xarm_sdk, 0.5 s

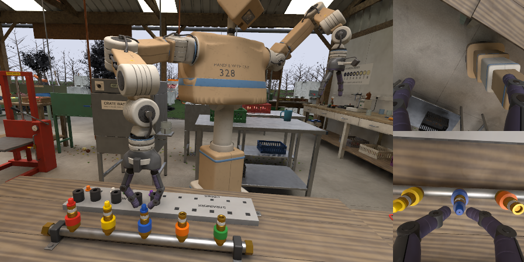R 384 -492 974, 0 0 -100, 51 86 0, 22, tips 0 -19 147, 0 19 147. L 303 359 1261, 0 0 -100, 0 -100 0, 126, tips 0 75 146, 0 -74 147. Base. Camera 848 -580 1275, -87 44 -23, 44 90 4
right.set_servo_cartesian([383.7, -491.9, 974.1, -179.9, 0.0, 149.5])
right.set_gripper_position(146)
right.move_thumb(0.0, -19.5, 146.6)
right.move_index(0.0, 18.8, 146.8)
left.set_servo_cartesian([303.5, 359.2, 1260.7, 180.0, 0.1, 0.0])
left.set_gripper_position(850)
left.move_thumb(0.0, 74.6, 146.0)
left.move_index(0.0, -74.1, 146.5)
base.move(0.0, 0.0, 0.0)

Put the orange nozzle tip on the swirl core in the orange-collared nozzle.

right.set_servo_cartesian([300.1, -527.4, 1002.3, -179.9, 0.0, 149.5])
right.set_gripper_position(144)
right.move_thumb(0.0, -19.4, 146.6)
right.move_index(0.0, 18.6, 146.8)
left.set_servo_cartesian([302.5, 358.9, 1261.1, 179.9, 0.1, 0.0])
base.move(0.1, 0.2, 0.0)
